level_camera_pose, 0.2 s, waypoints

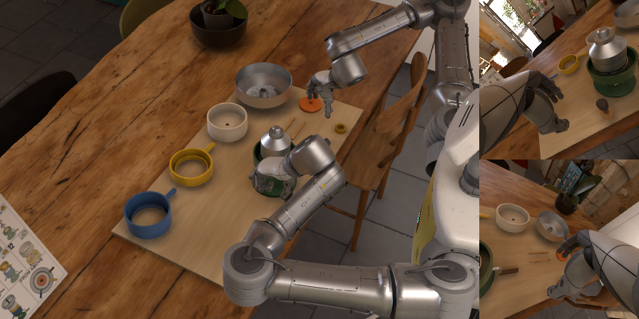R 226 1192 1360, 0 100 0, -35 0 94, 76, tips 11 6 134, 25 100 135, 7 97 135, -11 44 71. L 75 1204 1035, 1 100 0, 87 -1 -49, 46, tips 14 -20 134, 25 -82 135, 7 -82 135, -11 -43 71. Base. Camera 1396, -1 72 69, 100 1 0
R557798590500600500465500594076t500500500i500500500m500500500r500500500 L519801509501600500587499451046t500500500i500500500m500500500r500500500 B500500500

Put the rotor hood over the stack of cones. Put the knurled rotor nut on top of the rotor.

R565805598500600500457500590061t501507500i500492500m500492500 L526805518500600500587500451046m500501500
